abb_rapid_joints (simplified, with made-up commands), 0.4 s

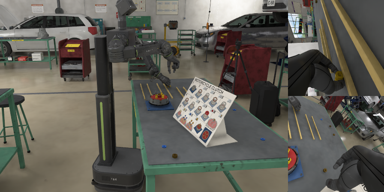R joints 51 81 -46 115 99 -62 -21, 453 -299 1138, 0 0 -100, 64 77 0, 15, tips 13 20 104, 13 58 105, 5 36 62, -8 34 55, -18 33 50. L joints 16 73 -73 112 -41 -33 53, 399 329 860, 55 41 -73, -60 80 0, 5, tips 13 -26 104, 13 -51 105, 6 -36 60, -8 -34 53, -18 -33 48. Torso joints 851. Base. Camera 525 -1947 1504, -15 94 -31, 99 15 0
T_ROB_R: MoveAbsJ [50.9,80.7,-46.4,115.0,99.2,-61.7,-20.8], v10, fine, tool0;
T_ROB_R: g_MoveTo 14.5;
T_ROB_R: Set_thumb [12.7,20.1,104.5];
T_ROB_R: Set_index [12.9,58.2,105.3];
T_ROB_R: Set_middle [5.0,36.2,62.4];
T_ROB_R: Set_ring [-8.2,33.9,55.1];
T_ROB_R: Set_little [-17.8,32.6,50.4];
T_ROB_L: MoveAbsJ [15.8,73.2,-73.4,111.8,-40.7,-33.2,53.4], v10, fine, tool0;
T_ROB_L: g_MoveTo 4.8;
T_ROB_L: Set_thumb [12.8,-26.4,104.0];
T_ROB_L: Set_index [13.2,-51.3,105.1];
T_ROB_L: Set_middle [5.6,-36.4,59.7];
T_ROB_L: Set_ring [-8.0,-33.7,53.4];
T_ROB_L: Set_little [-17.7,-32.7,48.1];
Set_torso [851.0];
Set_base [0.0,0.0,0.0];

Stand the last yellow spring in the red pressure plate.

T_ROB_R: g_MoveTo 14.7;
T_ROB_R: Set_thumb [13.2,20.4,104.4];
T_ROB_R: Set_index [12.8,58.1,105.2];
T_ROB_R: Set_ring [-8.2,33.5,55.3];
T_ROB_R: Set_little [-17.6,32.7,50.5];
T_ROB_L: MoveAbsJ [16.9,76.0,-73.2,115.8,-37.1,-33.9,50.8], v50, fine, tool0;
T_ROB_L: g_MoveTo 0.0;
T_ROB_L: Set_thumb [13.6,-37.2,100.7];
T_ROB_L: Set_index [15.0,-40.9,101.5];
T_ROB_L: Set_middle [5.6,-36.4,56.5];
T_ROB_L: Set_ring [-8.0,-33.6,50.9];
T_ROB_L: Set_little [-16.6,-32.7,46.3];
Set_base [0.0,0.1,0.0];
